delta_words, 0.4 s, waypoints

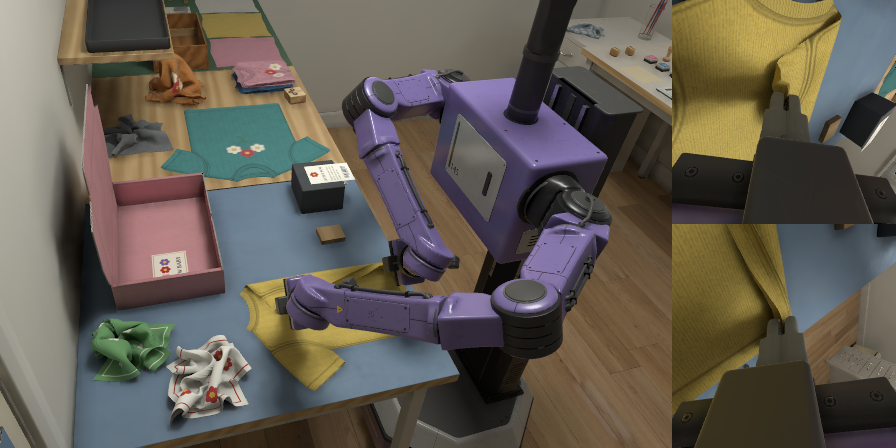R 185 867 900, -20 73 65, -21 -68 70, 4. L -26 855 764, -20 73 65, -21 -68 70, 3. Base. Camera 896, 5 64 76, 100 -7 0

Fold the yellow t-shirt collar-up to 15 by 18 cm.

R down 4 near 2 tipaway 3 tipleft 1 close 1 L down 12 near 4 tipaway 3 tipleft 1 open 2 B500500500
